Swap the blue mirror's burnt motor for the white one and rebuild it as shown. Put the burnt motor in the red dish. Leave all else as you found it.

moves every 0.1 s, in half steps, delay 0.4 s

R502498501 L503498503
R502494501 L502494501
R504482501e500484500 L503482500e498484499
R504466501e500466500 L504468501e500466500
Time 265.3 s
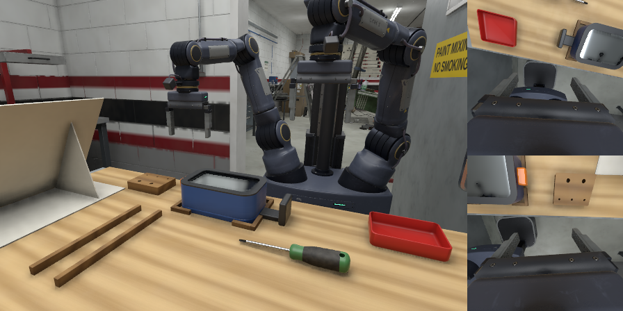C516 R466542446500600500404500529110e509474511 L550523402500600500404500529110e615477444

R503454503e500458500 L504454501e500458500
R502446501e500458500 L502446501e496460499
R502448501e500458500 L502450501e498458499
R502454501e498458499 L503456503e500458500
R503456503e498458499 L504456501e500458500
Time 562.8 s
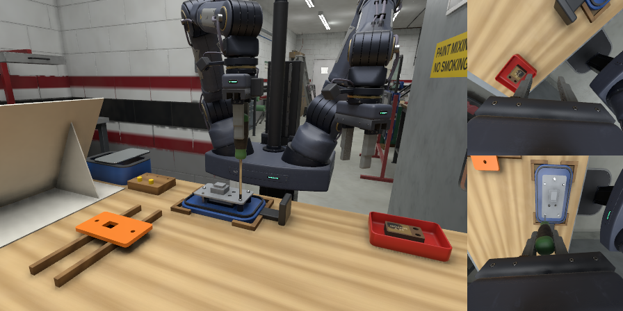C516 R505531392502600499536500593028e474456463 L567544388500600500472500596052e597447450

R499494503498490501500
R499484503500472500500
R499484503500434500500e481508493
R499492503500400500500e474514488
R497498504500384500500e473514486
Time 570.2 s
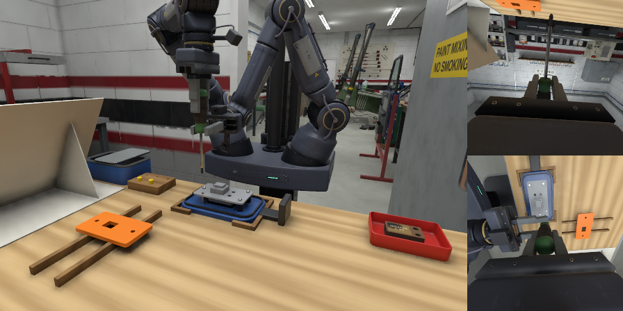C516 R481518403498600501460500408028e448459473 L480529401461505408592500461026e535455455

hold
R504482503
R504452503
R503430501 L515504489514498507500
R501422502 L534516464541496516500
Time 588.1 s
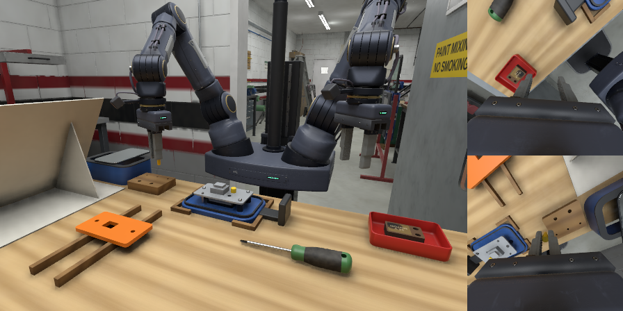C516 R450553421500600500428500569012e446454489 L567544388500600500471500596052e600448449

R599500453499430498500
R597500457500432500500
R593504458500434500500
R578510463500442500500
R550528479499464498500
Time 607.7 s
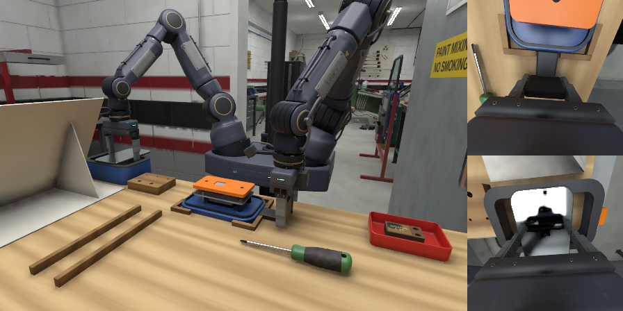C516 R406566465500600500408499539101e442454511 L531578387500600500541500591064e573460415

R546442489498482501500
R570476485500470500500
R585494478500466500500
R587498474500464500500
R584498472499464498500
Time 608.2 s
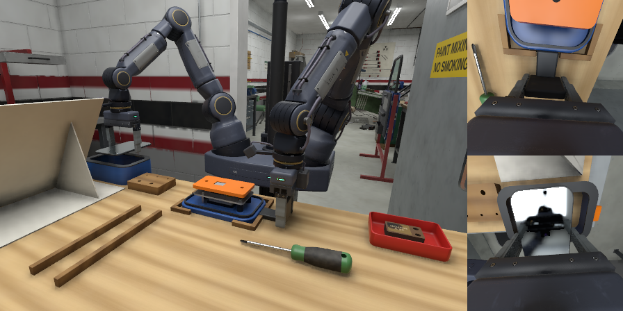C516 R409557465499600500407499536101e447452513 L530578387500600500541500591064e573460415

R582498463499462498500
R577498457500464500500
R574498450500464500500
R570498447499464498500
R570498443499464498500
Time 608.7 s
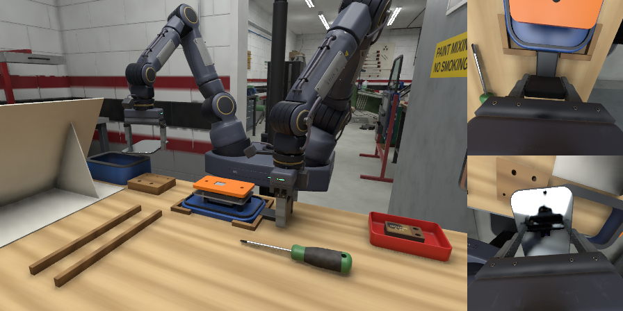C516 R431556458499600500400499504101e453449516 L530578387500600500541500591064e573461415

R568498442500464500500
R568498442500464500500
R569498441499464498500e469522435
R568500442499464498500e474524431
R566500442500464500500e484524428
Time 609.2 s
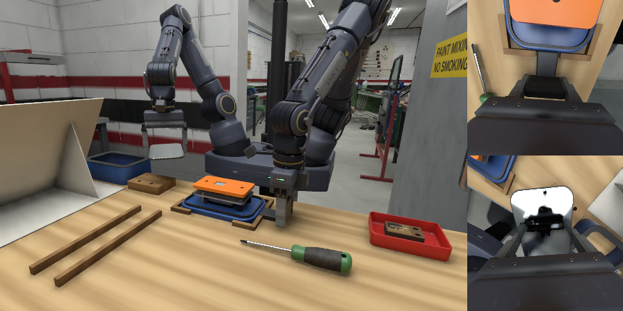C516 R450556444500600500405500470101e448451508 L530578387500600500541500591064e573460415

R568498442500464500500
R568498442500466500500
R569498441497464499500
R569498441497464499500
R568498442500464500500
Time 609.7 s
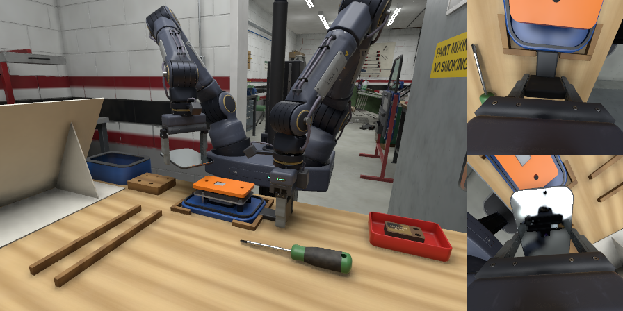C516 R468556427500600501420500439101e441457490 L530578387500600500541500591064e573460415

R568500442500464500500
R563504446500466500500
R545518463497476499500
R526532479497486499500
R510526493
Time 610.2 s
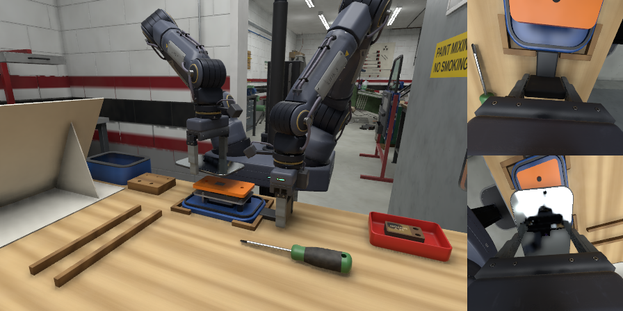C516 R487556411500600501445500416101e444464470 L530578387500600500541500591064e573460415

hold
hold
hold
hold
hold
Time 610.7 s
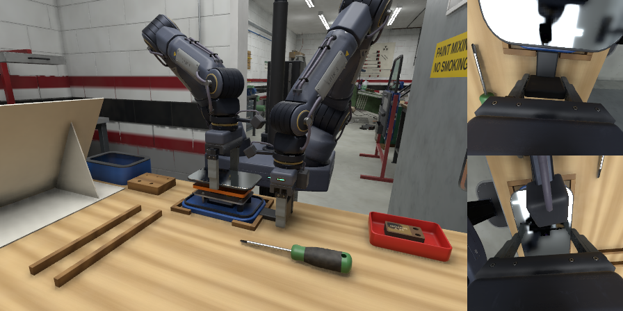C516 R495561403500600500459500409101e448470457 L531578387500600500541500591064e573460416

hold
R498498501
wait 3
R499504503500498500500
R496512502e494512492
R498512501
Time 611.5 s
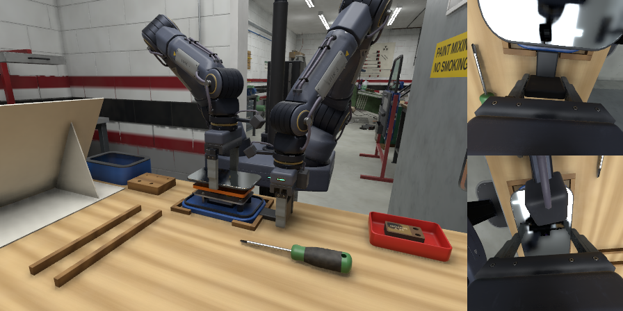C516 R495561403500600500459500409101e448470457 L531578387500600500541500591064e573460416

R503508501
R503502501
R499500498
R496500500
R495500503500498500500
R495500504
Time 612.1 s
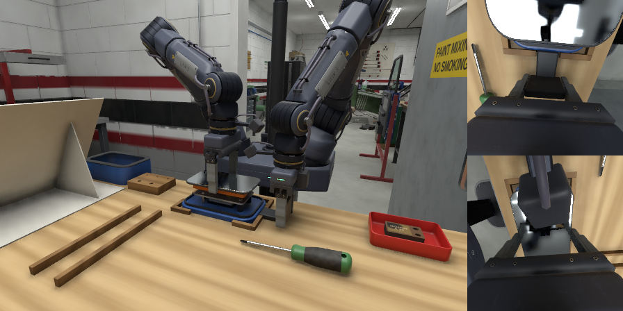C516 R495563403500600500460500408101e447472456 L531578387500600500541500591064e573460416

R498500505
R501502506
R504502505
R503502501
R502502499
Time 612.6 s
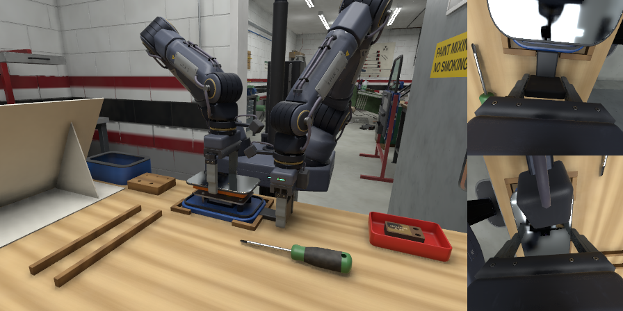C516 R494563403500600500460500408101e447472456 L531578387500600500541500591064e573460415

R500502500
R498502501
R498504501
R498506501
hold
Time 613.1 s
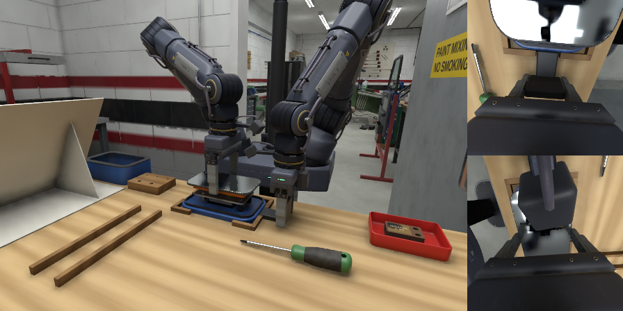C516 R495564403500600500460500408101e447472456 L531578387500600500541500591064e574460415

hold
R498508501
R498514501
R498518501
R498520501
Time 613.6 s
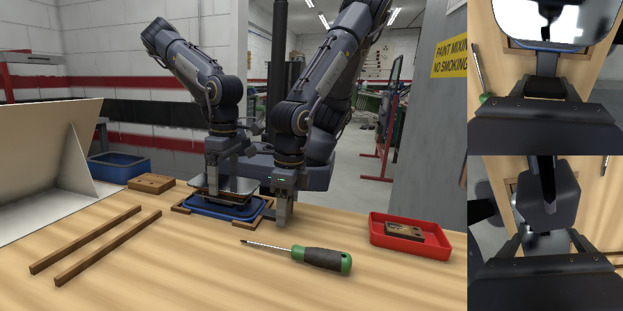C516 R495565403500600500460500408101e447472456 L531578387500600500541500591064e573460415

hold
R496520502
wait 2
R496514502
R498506501
R498498501
R498492501
hold
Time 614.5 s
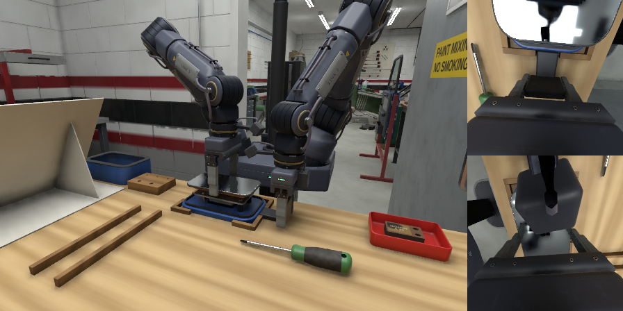C516 R495565403500600500460500408101e447472455 L531578387500600500541500591064e573461415

R499492503
hold
hold
R499492503500500500510 L499502503498500501524
hold
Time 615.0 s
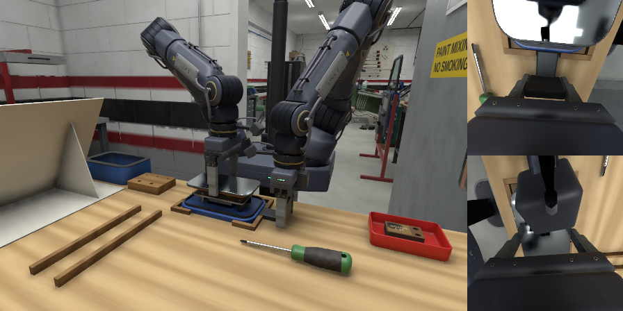C516 R495565403500600500460500408101e448472456 L531578387500600500541500591064e574461415

hold
hold
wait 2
R497482508500504500460 L501482502
R487448515500510500460 L501456502
R468442531500526500460 L501436502
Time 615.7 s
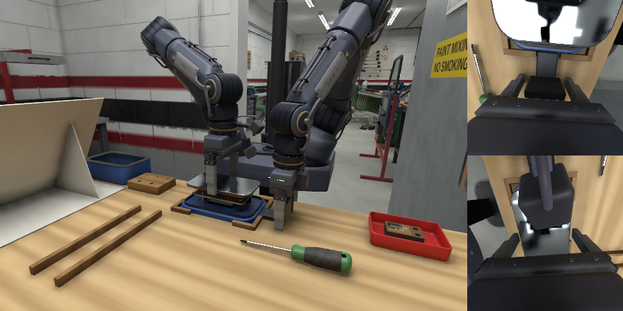C516 R494564403500600500460500408110e448472456 L530579387500600500541500591088e573461415

R442466554500550500500 L501430502
R422492568500564500461e473466583 L504426500500500500460
R415500573500570500500 L512416497500500500460
R418500574500570500500 L518412496500500500460
R417498577500570500500 L522406494500500500460
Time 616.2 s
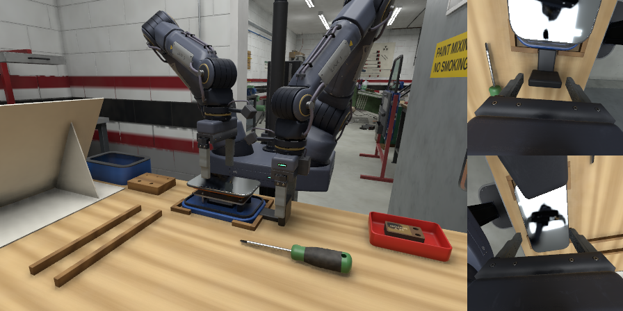C516 R489555408500600500447500415091e446467463 L531569387499600500541501591088e577457420

R419498576502570499500 L519426498502500499472
R420500573502570499500 L509466500
R419500571500568500500
R415498573501570502500
R419498572501568502500
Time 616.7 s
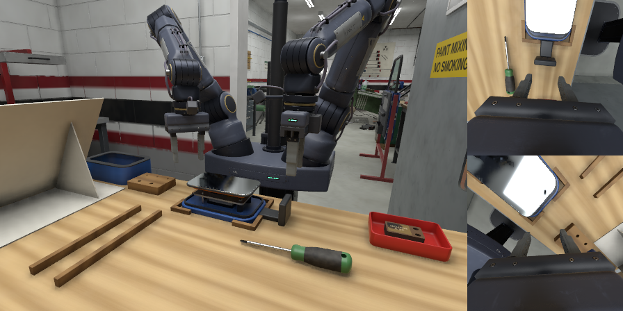C516 R467555427500600499406500465059e443457488 L534546386499600499541501591048e587451431

R420500573500568500500
R418500574500568500500
R420498573501568502500
R417498572501570502500
R417498568500568500500
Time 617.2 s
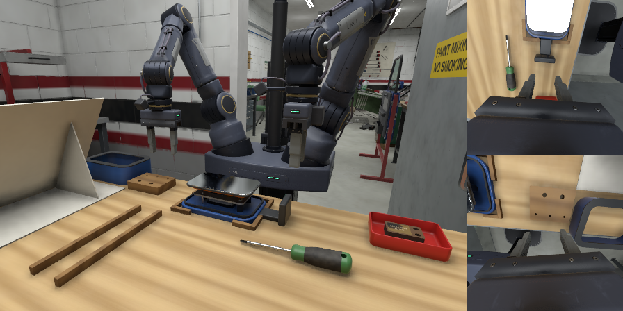C516 R444555446500600500405500530059e449451508 L535544386500600500541500591040e588451432

R412498561500570500500
R407498551501570502500
R403500534503570501500
R400500518500568500500
R395500507500570500500
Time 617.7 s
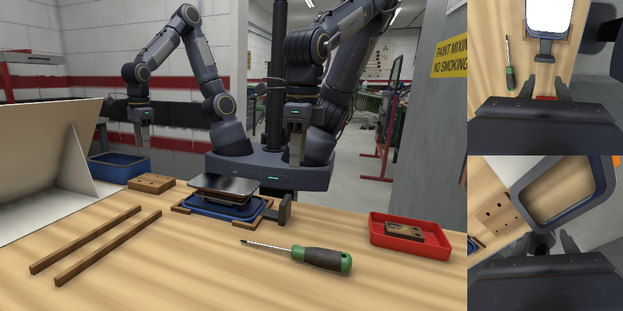C516 R421555465500600499442501582059e455448517 L535544386500600500541500591040e588451432

R393498502501568502500
R397506498501566502500e437534470
R411520498501558502500
R440522500499538503500
R473510499498518501500
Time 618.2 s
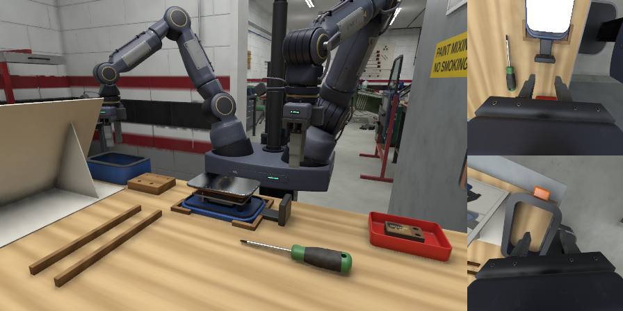C516 R394555471501600500504500600059e447452512 L535544386500600500541500591040e588451432

hold
hold
hold
hold
hold
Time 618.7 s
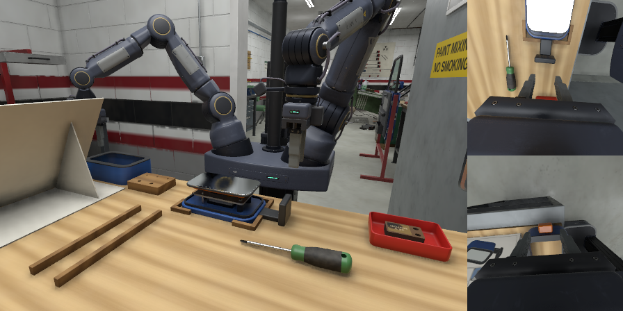C516 R377558471501600500540500591059e434459506 L535544386500600500541500591040e588451432

hold
R504498500 L504498500
hold
L504500500
R503498501
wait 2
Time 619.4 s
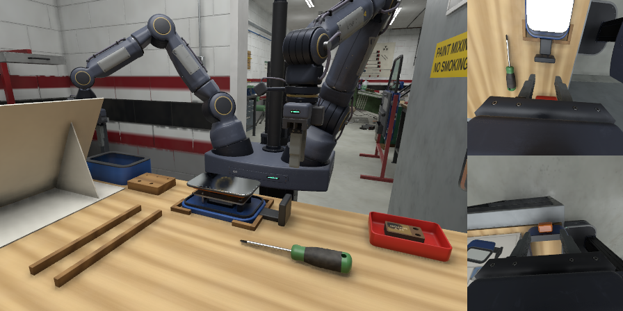C516 R377558471500600500540500592059e434459506 L535544386500600500541500591040e588451432

R503528501501500502500
R501556502
R501562502
R501550502
R504542503
R504540503
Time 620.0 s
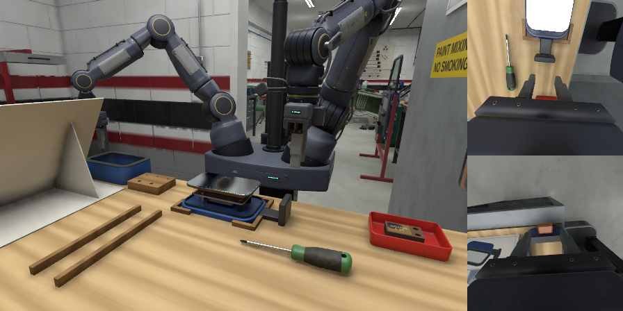C516 R378563471500600500540500592059e434460506 L535544385500600500541500591040e588451432

R503524501
R501508502
hold
R503498501500500500460
R502498499500500500460
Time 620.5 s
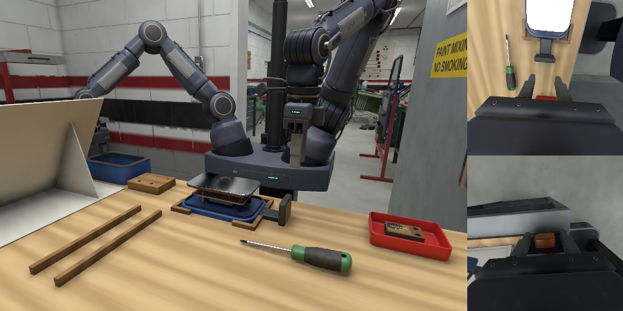C516 R377576471500600500540500592059e428465502 L535544385500600500541500591040e588451432

R503498501500500500460
R503498501500500500460
R501496502500500500460
hold
hold
R503498501
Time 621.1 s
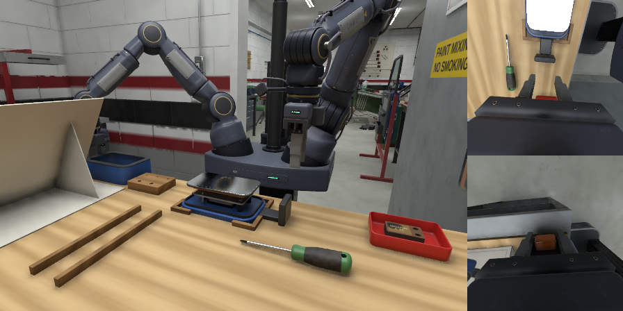C516 R377576471500600500540500592041e427465502 L535544385500600500541500591040e588451432

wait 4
R503452501
R503410501
R506388499
R515402495
R545438483
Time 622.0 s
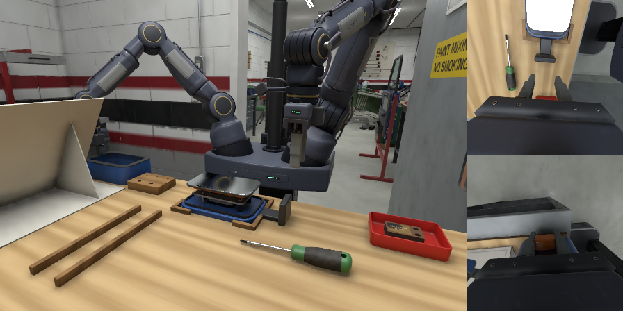C516 R377576471500600501540499592035e427465502 L535544385500600500541500591040e588451432

R578474472
R597492466
R602496463
R600498464
R600498464
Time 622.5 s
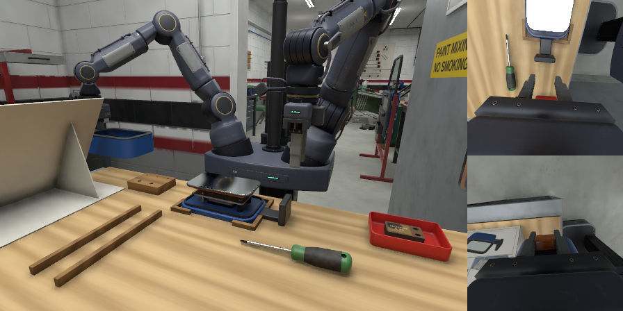C516 R384554468499600501540500592035e439456507 L535544386500600500541500591040e588451432

R601496461
R601496461
R597498457
R592498450
R589498445
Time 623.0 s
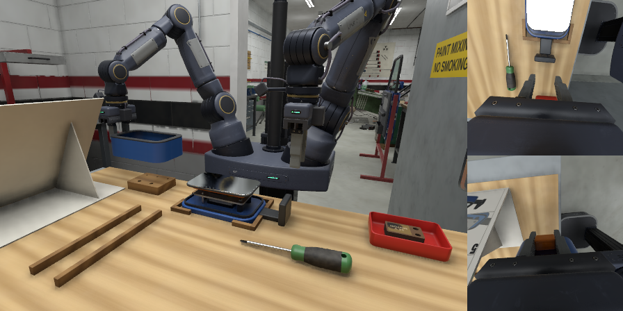C516 R410554458499600501540500592035e448451510 L535544385500600500541500591040e588451432

R586496439e485508469
R582498435
R578498432
R580498431496500497500
R579496432
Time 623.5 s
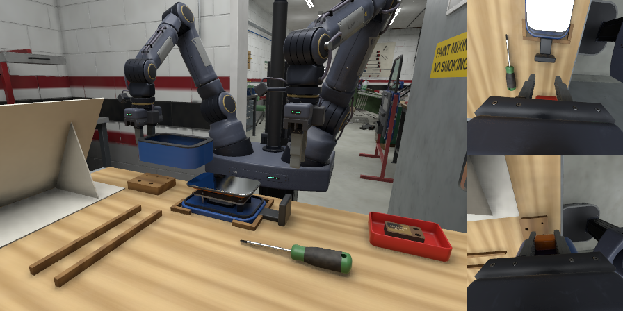C516 R435553445499600501540500592035e450450508 L535544385500600500541500591040e588451432

R580496431
R579500434499500498500
R568508443
R549518459 L495498504
R524534480 L468498517
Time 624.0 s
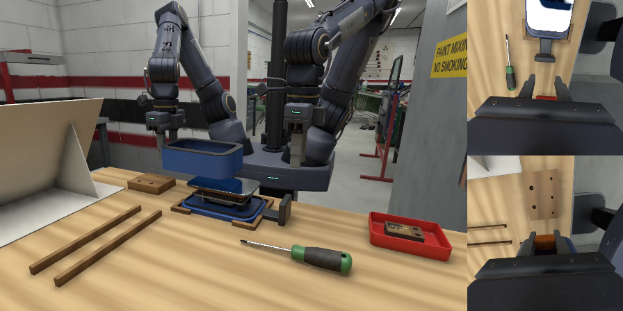C516 R456553426499600500541500591035e448452493 L535544385500600500541500591040e588451432

R508548494 L438500529
R499552503 L426502535
R499550503 L428506534
R502530504 L446522526
Re489508496 L467538515
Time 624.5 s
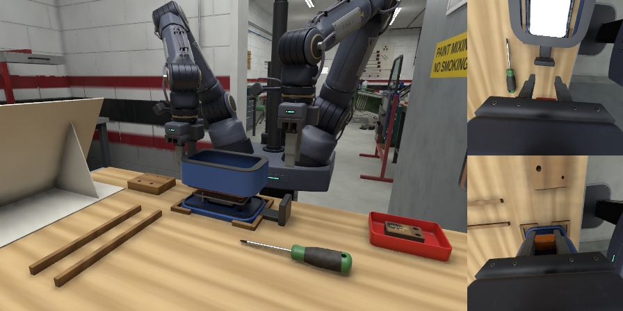C516 R470560415499600501541500591035e450456477 L531544387500600500541500591040e587451432

L485530509
hold
hold
R501498502498500496500
hold
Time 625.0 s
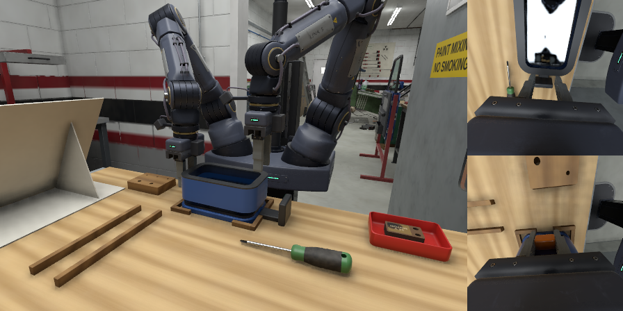C516 R469568415499600500541500591035e449460471 L516550394500600500541500591040e577453427

hold
hold
hold
R499506503495500498500 L499508503
R495514504492502497500 L497516504
